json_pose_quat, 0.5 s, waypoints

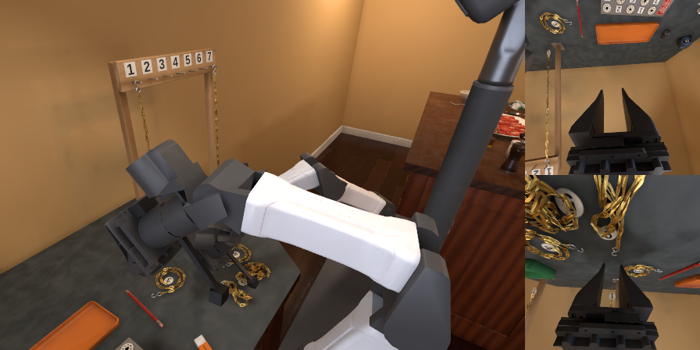R 440 110 823, 59 -7 -81, 11 99 0, 25. L 371 361 1111, 76 14 -63, -15 99 4, 32. Camera 30 572 1497, 42 -76 -50, -86 -50 4
{"right": {"position": [0.440, 0.110, 0.823], "rotation": [0.310, 0.053, 0.949, -0.020], "gripper": 0.025}, "left": {"position": [0.371, 0.361, 1.111], "rotation": [0.425, -0.059, 0.902, 0.049], "gripper": 0.032}}

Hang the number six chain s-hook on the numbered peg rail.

{"right": {"position": [0.442, 0.113, 0.794], "rotation": [0.291, 0.017, 0.957, -0.007]}, "left": {"rotation": [0.426, -0.058, 0.901, 0.049]}}
